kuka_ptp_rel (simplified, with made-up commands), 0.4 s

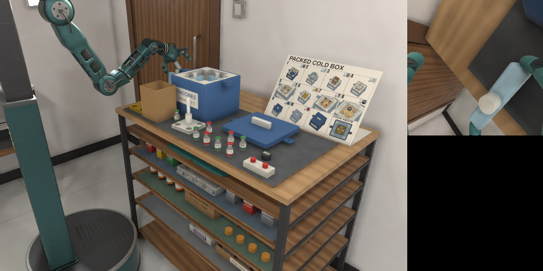R joints -4 19 109 14 -53 169, 639 75 1016, 56 15 -81, -79 -21 -58, 132, tips 0 -80 153, 62 36 153, -62 36 153. Torso joints 705. Base. Camera -172 -1360 1438, 50 75 -44, 83 -56 0

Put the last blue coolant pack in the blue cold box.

PTP_REL {A1 0.17, A2 -1.49, A3 1.55, A4 0.21, A5 0.36, A6 -0.43}
GRIP(117.6)
